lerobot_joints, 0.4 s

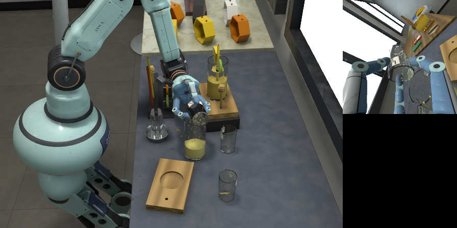R joints -10 28 134 -94 91 -11, 378 -183 204, 24 -97 1, -2 -1 -100, 45, tips 0 -31 146, 27 15 145, -27 14 146. Torso joints 272. Base. Camera 306 -1176 997, 0 78 -63, 100 -3 -4
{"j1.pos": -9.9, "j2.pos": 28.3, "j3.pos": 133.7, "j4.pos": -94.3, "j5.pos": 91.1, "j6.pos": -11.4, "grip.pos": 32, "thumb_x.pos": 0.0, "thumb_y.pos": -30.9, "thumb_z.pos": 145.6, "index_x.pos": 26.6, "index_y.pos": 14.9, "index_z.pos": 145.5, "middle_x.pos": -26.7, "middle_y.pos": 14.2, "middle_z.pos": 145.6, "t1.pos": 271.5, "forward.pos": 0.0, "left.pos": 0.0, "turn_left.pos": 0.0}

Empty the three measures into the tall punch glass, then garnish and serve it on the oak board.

{"j1.pos": -6.9, "j2.pos": 16.8, "j3.pos": 134.5, "j4.pos": -91.1, "j5.pos": 72.7, "j6.pos": -21.0, "grip.pos": 21, "thumb_x.pos": 1.0, "thumb_y.pos": -10.9, "thumb_z.pos": 137.6, "index_x.pos": 4.6, "index_y.pos": 0.9, "index_z.pos": 135.5, "middle_x.pos": -5.7, "middle_y.pos": 2.2, "middle_z.pos": 136.6, "t1.pos": 271.6, "forward.pos": -0.1, "left.pos": -0.1, "turn_left.pos": 0.0}
